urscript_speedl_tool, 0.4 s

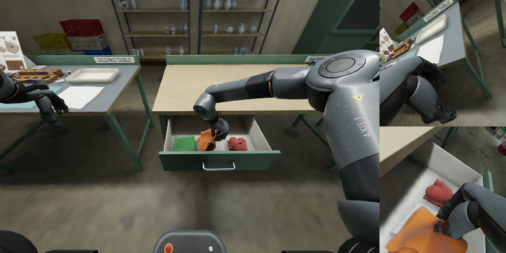R 138 497 434, -12 99 10, 99 13 -7, 3, tips 17 32 125, 24 51 125, 6 53 125, -13 48 121. L -469 297 349, -1 100 0, 44 1 -90, 54, tips 17 -11 124, 27 -82 125, 6 -82 125, -16 -82 121. Base. Head 0 45. Camera 1236, 0 71 71, 100 0 0

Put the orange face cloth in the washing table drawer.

speedl(in_tool([0.002, 0.055, -0.008, -0.04, 0.00, 0.00]), a=5) # right
rq_move(255) # right
set_thumb([0.000, 0.000, 0.000]) # right
set_index([0.000, 0.000, 0.000]) # right
set_middle([0.000, 0.000, 0.000]) # right
set_ring([0.000, 0.000, 0.000]) # right
speedl(in_tool([0.000, 0.000, 0.000, 0.00, 0.00, 0.00]), a=5) # left
rq_move(111) # left
set_thumb([0.000, 0.000, 0.000]) # left
set_index([0.000, 0.000, 0.000]) # left
set_middle([0.000, 0.000, 0.000]) # left
set_ring([0.000, 0.000, 0.000]) # left
set_base([0.000, 0.000, 0.000])
set_head([0.00, 0.00])
